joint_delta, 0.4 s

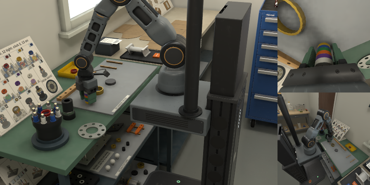R joints -15 34 120 0 26 -52, 431 99 853, -1 0 -100, -91 40 1, 49. Torso joints 526. Base. Camera -353 1289 1626, 36 -80 -47, -92 -40 -3

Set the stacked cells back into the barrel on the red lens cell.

R500507499500492500473 B500500500
